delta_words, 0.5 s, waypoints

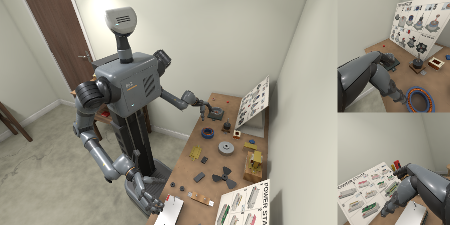R -80 686 334, 91 39 -15, -6 -22 -97, 96, tips 17 -13 122, 29 106 123, 6 107 125, -18 107 121. L 216 775 925, 30 91 -27, -63 -2 -78, 96, tips 17 13 122, 29 -106 124, 6 -107 125, -13 -40 67. Base. Camera 897, -5 62 78, 100 7 0

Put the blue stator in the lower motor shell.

R down 1 tipaway 0r500500500 L left 28 down 25 near 55 tipnear 5 cw 7 tipright 7t500501501i500500500m500500500r500500501 B500500500
